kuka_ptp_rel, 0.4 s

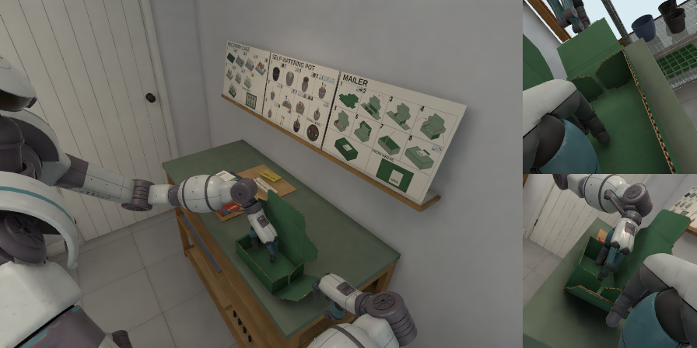R joints 40 45 -12 82 100 -88 -79, 642 -373 84, 3 30 -95, 9 95 30, 19, tips 22 30 154, 23 85 154, 9 55 93. L joints 53 20 -48 94 58 -72 -32, 640 -72 23, 1 0 -100, -20 98 -1, 40, tips 22 -17 154, 21 -99 155, 8 -54 93. Torso joints 516. Base. Camera 220 -685 866, 47 69 -55, 83 -56 -1

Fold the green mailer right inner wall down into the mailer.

R: PTP_REL {A1 1.17, A2 -1.76, A3 -2.02, A4 5.61, A5 -1.13, A6 0.81, A7 5.73}
R: SET_index({index_x 0.0, index_y 1.0, index_z 0.3})
L: PTP_REL {A1 0.04, A2 0.01, A3 0.03, A4 -0.06, A5 0.06, A6 0.00, A7 -0.06}
L: GRIP(43.0)
